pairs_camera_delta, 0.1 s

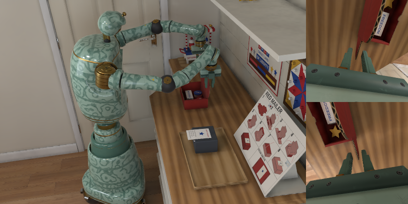R 318 -95 1799, 7 75 66, 100 -8 -1, 25. L 305 -242 2033, 8 91 41, -100 9 -1, 25. Base. Camera 1072, -8 -84 -53

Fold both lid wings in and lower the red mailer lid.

R: position x=+1 y=+2 z=+2 rotation rx=+0.1 ry=+0.0 rz=-0.1 | L: position x=+1 y=+3 z=+0 rotation rx=-0.1 ry=+0.0 rz=-0.1 | base forward=+0 left=+0 turn_left=+0.0
